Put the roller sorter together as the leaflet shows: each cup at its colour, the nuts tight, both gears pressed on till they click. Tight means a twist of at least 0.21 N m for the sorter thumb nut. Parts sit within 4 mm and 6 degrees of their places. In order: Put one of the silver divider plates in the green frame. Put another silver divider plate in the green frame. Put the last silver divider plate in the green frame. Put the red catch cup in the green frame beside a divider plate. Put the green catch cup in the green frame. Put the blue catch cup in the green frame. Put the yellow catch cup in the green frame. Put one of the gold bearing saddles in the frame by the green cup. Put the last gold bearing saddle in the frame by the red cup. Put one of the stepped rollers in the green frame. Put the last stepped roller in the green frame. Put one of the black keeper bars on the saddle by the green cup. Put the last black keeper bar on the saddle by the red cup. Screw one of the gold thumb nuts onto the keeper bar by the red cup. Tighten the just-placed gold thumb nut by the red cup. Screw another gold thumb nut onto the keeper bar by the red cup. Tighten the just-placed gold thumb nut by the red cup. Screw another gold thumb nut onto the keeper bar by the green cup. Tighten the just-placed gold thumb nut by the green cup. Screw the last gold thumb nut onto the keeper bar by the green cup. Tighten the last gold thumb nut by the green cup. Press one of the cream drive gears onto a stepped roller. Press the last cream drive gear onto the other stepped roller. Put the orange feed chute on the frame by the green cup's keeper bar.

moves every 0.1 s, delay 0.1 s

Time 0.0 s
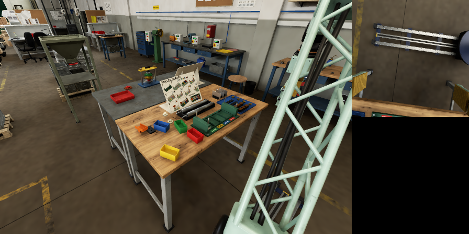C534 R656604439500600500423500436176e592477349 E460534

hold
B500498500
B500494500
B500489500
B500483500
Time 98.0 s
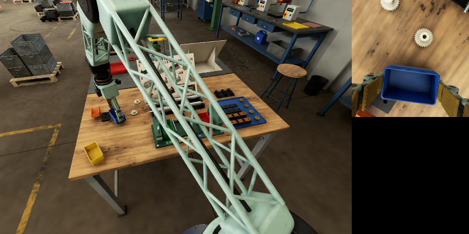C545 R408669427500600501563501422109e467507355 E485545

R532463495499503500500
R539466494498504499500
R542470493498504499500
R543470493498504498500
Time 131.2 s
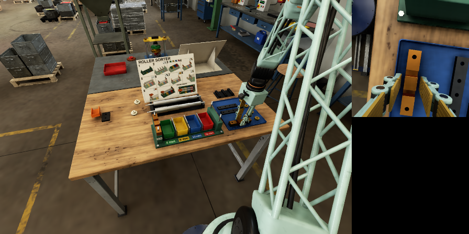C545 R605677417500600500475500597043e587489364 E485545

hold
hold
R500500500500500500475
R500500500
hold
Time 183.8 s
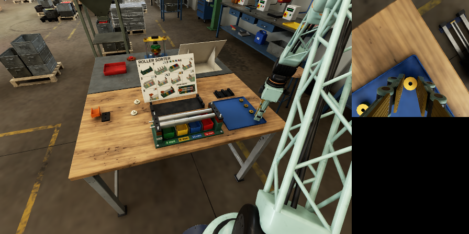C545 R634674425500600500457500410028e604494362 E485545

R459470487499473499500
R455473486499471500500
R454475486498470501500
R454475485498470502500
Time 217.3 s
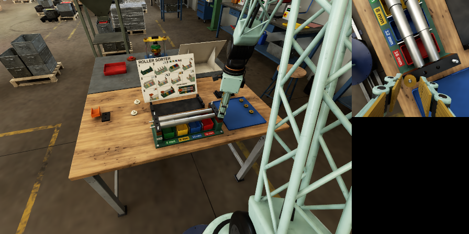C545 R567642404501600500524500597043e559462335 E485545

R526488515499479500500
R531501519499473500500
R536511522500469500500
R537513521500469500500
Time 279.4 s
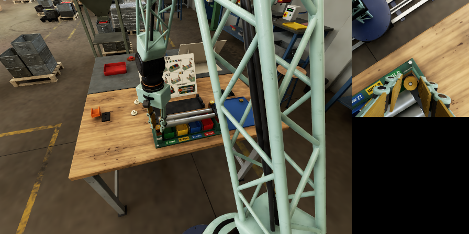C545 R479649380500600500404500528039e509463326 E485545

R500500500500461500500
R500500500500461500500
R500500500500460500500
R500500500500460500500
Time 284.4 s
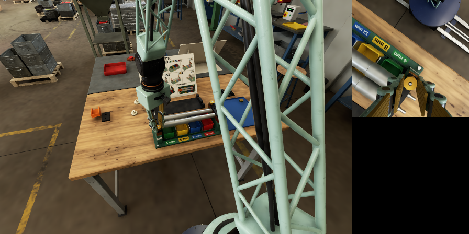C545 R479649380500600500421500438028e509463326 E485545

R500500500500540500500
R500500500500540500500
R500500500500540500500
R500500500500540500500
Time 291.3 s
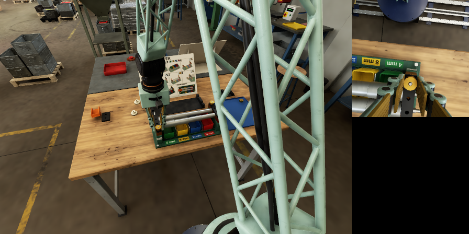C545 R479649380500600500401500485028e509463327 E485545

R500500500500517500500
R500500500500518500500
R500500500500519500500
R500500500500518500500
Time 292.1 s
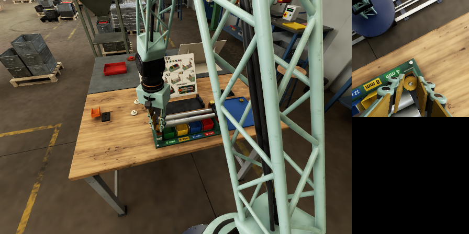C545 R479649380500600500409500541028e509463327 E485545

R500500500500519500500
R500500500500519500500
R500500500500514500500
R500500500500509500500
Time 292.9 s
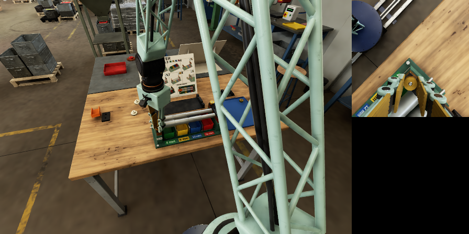C545 R479649380500600500422500562028e509463327 E485545

hold
R500500500500508500500
R500500500500520500500
R500500500500531500500
R500500500500536500500
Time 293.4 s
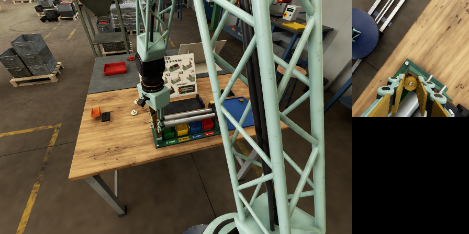C545 R479649380500600500440500580029e509463327 E485545

R500499500500531500500
R500499500500520500500
R500499500500510500500
hold
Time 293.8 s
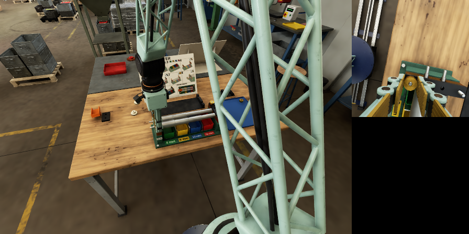C545 R479650380500600500469500595028e509463327 E485545

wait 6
R500498500500500500512
hold
hold
hold
hold
hold
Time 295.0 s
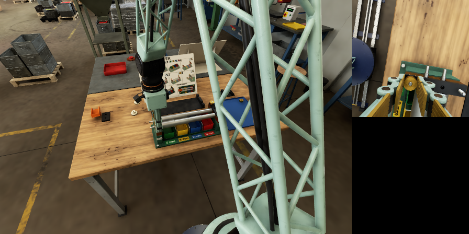C545 R479649380500600500470500595038e509463327 E485545

hold
hold
R500495500
R500485500
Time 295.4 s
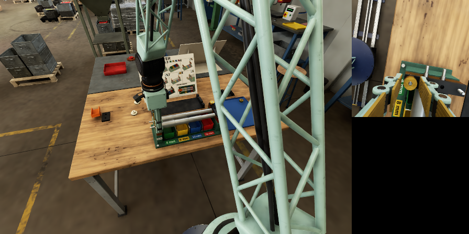C545 R479649380500600500469500595040e509463327 E485545

R508477505500498500506
R521474513500494500500
R533480521499490500500
R542491525499488500500
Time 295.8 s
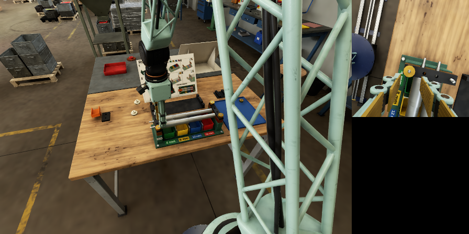C545 R487638385500600500461500592046e518458322 E485545

R545500529500487499500
R547502530500487499500
R546502529501487499500
R547502530501487498500
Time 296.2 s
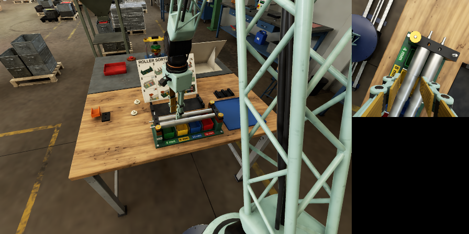C545 R507638397498600499444500583046e529460329 E485545

R547502529501487498500
R546502530501487498500
R546502529501487498500
R546502530502487497500
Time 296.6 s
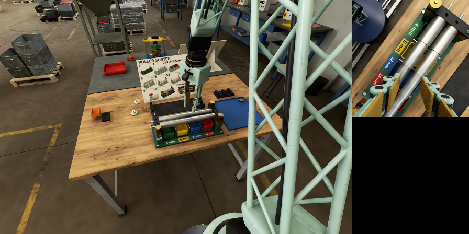C545 R528638410498600499428499569046e539463336 E485545

R547502530502487497500
R547502529501487498500
R547503529501487498500
R546502530501487498500
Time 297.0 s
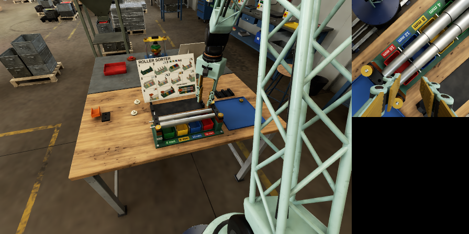C545 R545639422498600499417499555046e547466342 E485545

R546503530501487498500
R547504530502487498500
R547507529502487498500
R546509529502487498500
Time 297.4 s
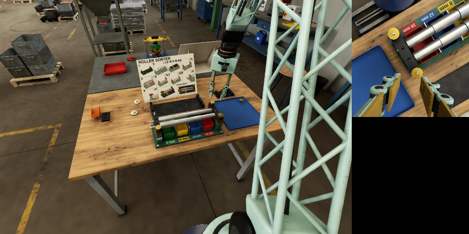C545 R566640435499600499407499538046e558472350 E485545

R545513529501487498500
R545516529501488498500
R544519529502488498500
R544521528502488499500
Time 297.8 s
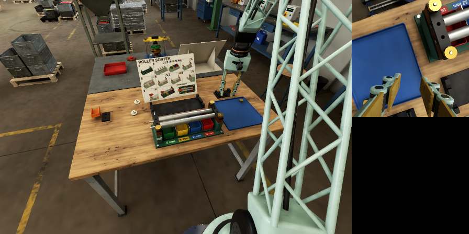C545 R588646449499600499401499517046e571484362 E485545

R543521527502488499500
R544522527502488498500
R543522527502488498500
R543522528502488498500
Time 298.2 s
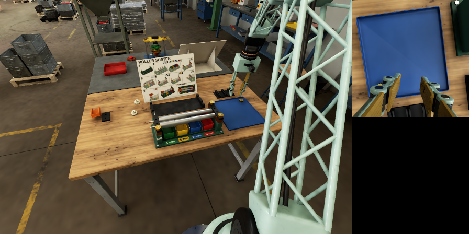C545 R606655461499600499400499498046e583497373 E485545

R542523527502488498500
R538523525502488499500
R529523519502491499500
R515523510502496498500
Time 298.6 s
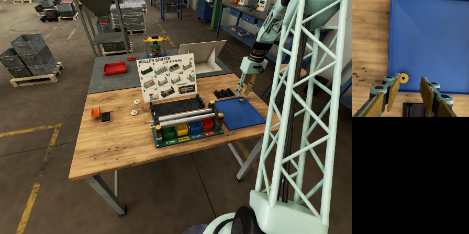C545 R622664471498600498402498481046e593512381 E485545

R505516503
R501507501
R500502500
hold
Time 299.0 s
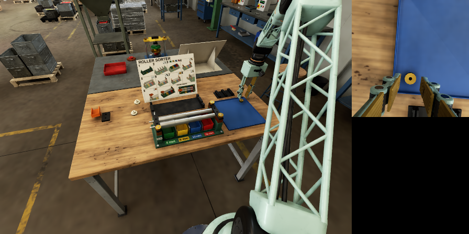C545 R624668472500600500402500480046e594514382 E485545

hold
hold
R500501500
R500502500
hold
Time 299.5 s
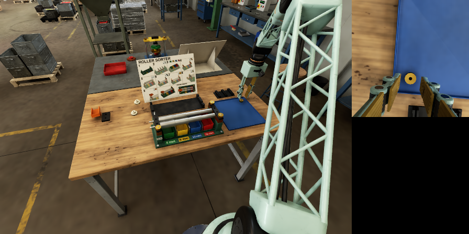C545 R624669472500600500402500480046e593513382 E485545

hold
hold
R500506500
R500512500500501500500
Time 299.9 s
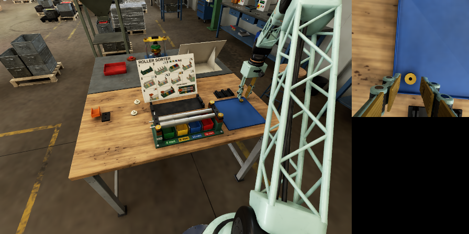C545 R624669472500600500402500480046e594514383 E485545

R500517500
R500517500
R500514500
R500510500
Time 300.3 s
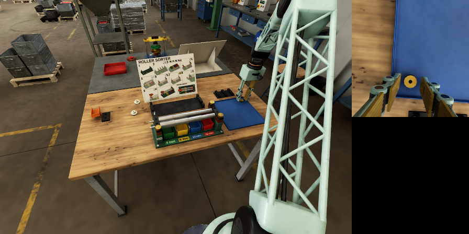C545 R624676472500600500402500481046e594518385 E485545

R500505500
hold
hold
R500500500500500500474
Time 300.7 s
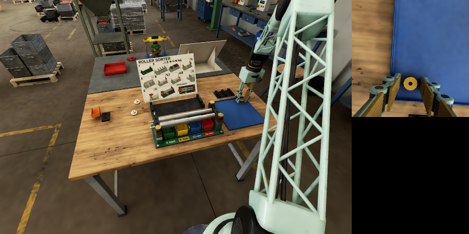C545 R624678472500600500402500481046e594519385 E485545

hold
hold
hold
hold
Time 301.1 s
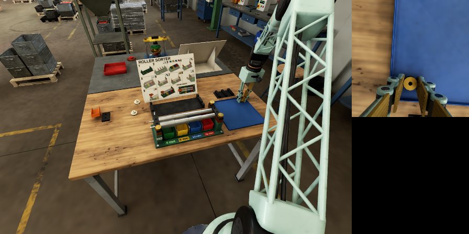C545 R624678472500600500402500481029e595519385 E485545

hold
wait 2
R499490499
R495479498500499500500
R483471493500491500500
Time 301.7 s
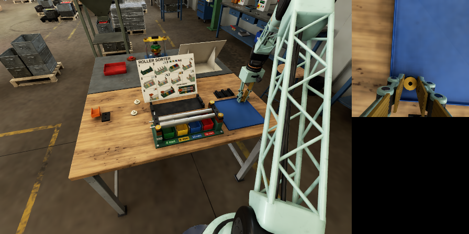C545 R624677472500600500402500481029e594518384 E485545

R470471488500482500500
R461472483499477500500
R457475482498475500500
R456477482498475501500
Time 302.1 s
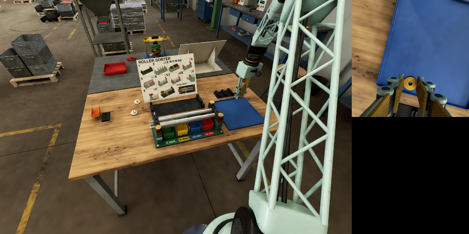C545 R610663466501600502411502454029e583501376 E485545

R456477481498475501500
R456476481498474501500
R456477482498474501500
R456477482497474501500
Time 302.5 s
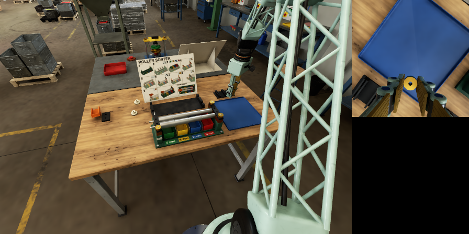C545 R590653458501600502435502424029e571489368 E485545

R456477482498475502500
R455478482498475502500
R455479481498474501500
R453485481498473501500
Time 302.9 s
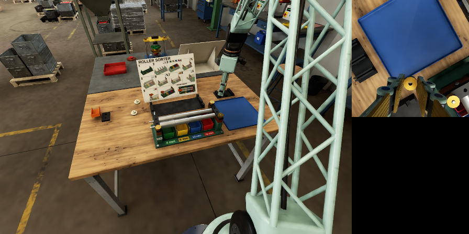C545 R571643449501600501470502405029e559479359 E485545

R452490480498472501500
R452495480498472501500
R451497480499472501500
R451498480499472501500
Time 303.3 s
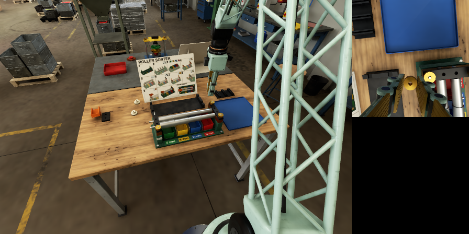C545 R552639442501600501507501400029e551475354 E485545

R451498479498472502500
R450498480498471502500
R450498480499471501500
R451497479499472501500
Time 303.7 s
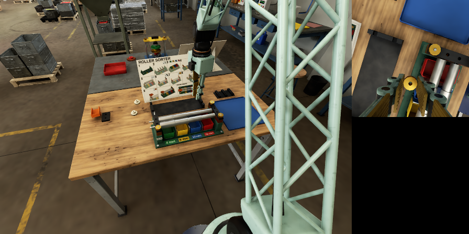C545 R528638431501600501553500415029e536470347 E485545

R451499479499472502500
R451499480498472502500
R450498480498472501500
R450498480499471501500
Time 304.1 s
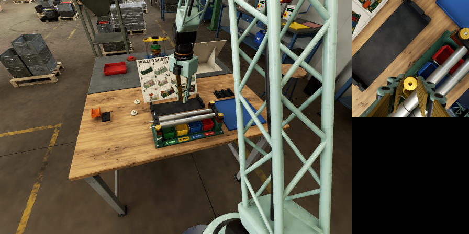C545 R507637422502600500584499445029e525468341 E485545

R450498480499471502500
R451498480499472502500
R452499480499473502500
R456503482499474502500
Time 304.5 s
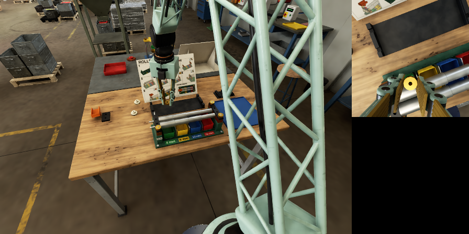C545 R485637413502600501599498486029e514467336 E485545

R463508485499478502500
R478513491499487502500
R491515497
R498510500
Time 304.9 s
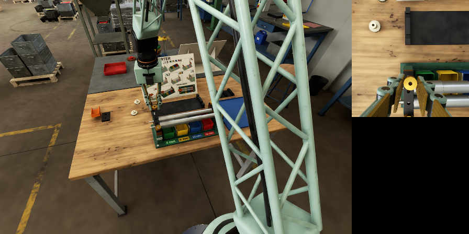C545 R472640408501600501599499513029e507469336 E485545

R500504500
hold
hold
hold
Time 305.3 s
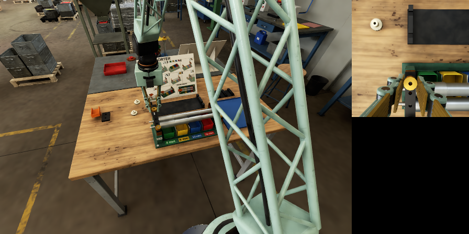C545 R472642408500600500599500513029e508470337 E485545

R500502500
R500504500
R500505500
R500505500
